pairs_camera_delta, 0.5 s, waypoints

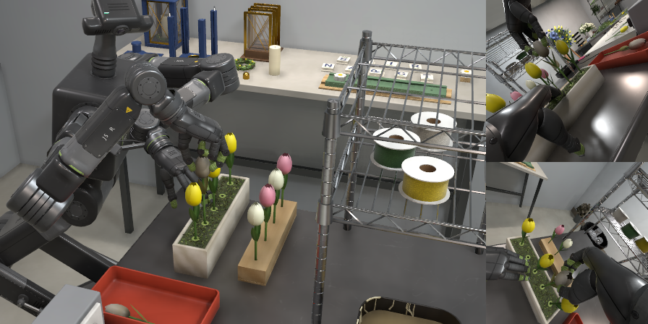R -83 5 1265, 0 87 49, 97 -12 21, 25, tips 15 26 124, 24 66 125, 6 65 125, -10 42 56, -22 42 51. L -132 96 1434, 30 94 13, -58 7 81, 96, tips 15 12 123, 21 -108 123, 4 -106 125, -13 -107 122, -28 -104 102. Camera 840, 0 -87 -49

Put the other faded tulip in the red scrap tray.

R: position x=+1 y=-26 z=-15 rotation rx=+0.0 ry=+0.0 rz=+0.0 grip=-15 thumb thumb_x=+2 thumb_y=+20 thumb_z=-6 index index_x=-2 index_y=-12 index_z=-3 middle middle_x=+0 middle_y=-9 middle_z=-3 ring ring_x=+0 ring_y=-1 ring_z=+1 little little_x=+0 little_y=+0 little_z=+0 | L: position x=+0 y=+1 z=+1 rotation rx=+0.4 ry=-0.1 rz=+0.2 thumb thumb_x=+0 thumb_y=+0 thumb_z=+0 index index_x=+0 index_y=-2 index_z=-1 middle middle_x=+0 middle_y=+2 middle_z=+0
